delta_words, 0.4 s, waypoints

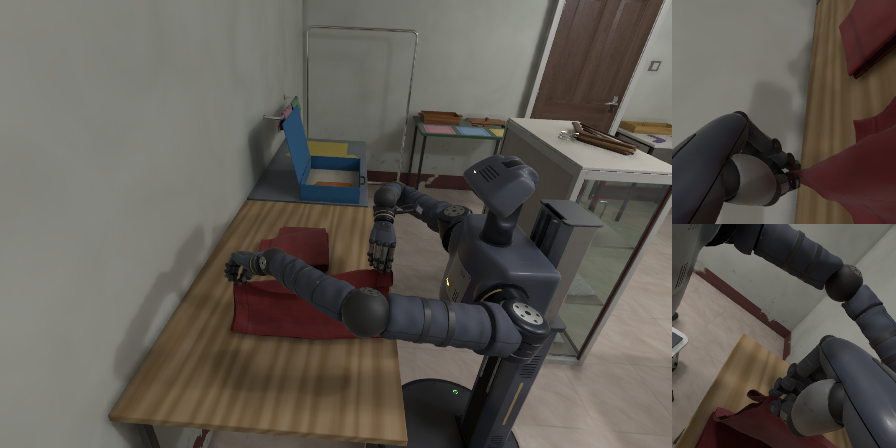R 171 629 851, -4 94 -35, -9 -35 -93, 0, tips 14 38 124, 22 50 126, 2 49 126, -13 47 122, -28 49 109. L -261 689 853, -50 86 4, 39 27 -88, 0, tips 17 -39 125, 24 -52 126, 4 -49 125, -12 -47 122, -27 -49 109. Base. Camera 1607, 2 50 87, 100 -4 0

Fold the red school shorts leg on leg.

R right 3 down 24 away 35 tipnear 2t506537479i497475487m504487492r500501500l500500500 L right 2 down 16 away 25 ccw 1t500477491i496515494m501505497r500499500l500499500 B500500500
